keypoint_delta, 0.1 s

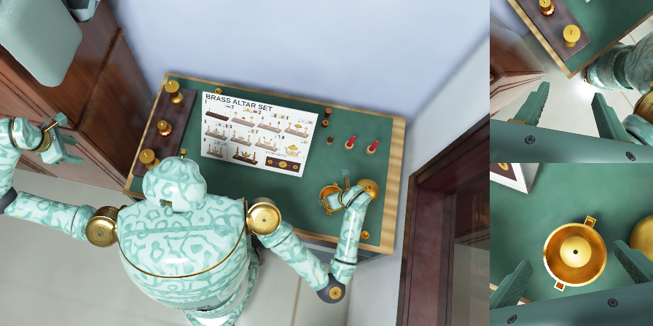R 302 1347 366, -12 94 32, 94 0 35, 110. L -535 1034 425, 28 95 15, 45 1 -89, 58. Base. Camera 1444, -2 94 35, 100 2 0

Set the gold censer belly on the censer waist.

R500508500500501501500501501 L500500500 B500500500
